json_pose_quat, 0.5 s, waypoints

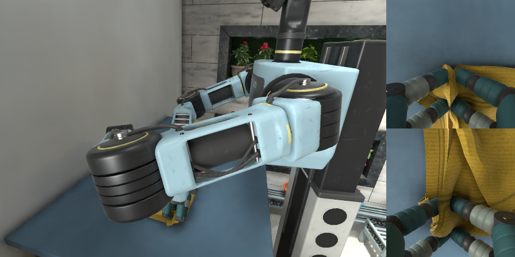R 308 128 15, 3 -3 -100, -12 -99 3, 1, tips 18 -11 129, 19 6 128, -19 7 128, -19 -8 128. L 453 108 16, -4 -2 -100, -13 -99 3, 2, tips 19 10 128, 19 -8 128, -19 -8 128, -19 8 128. Base. Camera 206 578 459, 13 -92 -36, -99 -15 2
{"right": {"position": [0.308, 0.128, 0.015], "rotation": [0.014, 0.998, -0.059, 0.016], "gripper": 0.001, "thumb": [0.018, -0.011, 0.129], "index": [0.019, 0.006, 0.128], "middle": [-0.019, 0.007, 0.128], "ring": [-0.019, -0.008, 0.128]}, "left": {"position": [0.453, 0.108, 0.016], "rotation": [0.012, 0.998, -0.063, -0.018], "gripper": 0.002, "thumb": [0.019, 0.010, 0.128], "index": [0.019, -0.008, 0.128], "middle": [-0.019, -0.008, 0.128], "ring": [-0.019, 0.008, 0.128]}, "base": [0.000, 0.000, 0.000]}

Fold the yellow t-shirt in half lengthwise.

{"right": {"position": [0.308, 0.122, 0.025], "gripper": 0.000, "thumb": [0.018, 0.007, 0.120], "index": [0.019, -0.018, 0.113], "middle": [-0.019, -0.018, 0.112], "ring": [-0.019, 0.017, 0.113]}, "left": {"position": [0.452, 0.103, 0.026], "gripper": 0.000, "thumb": [0.019, -0.007, 0.120], "index": [0.019, 0.018, 0.112], "middle": [-0.019, 0.018, 0.112], "ring": [-0.019, -0.017, 0.113]}}
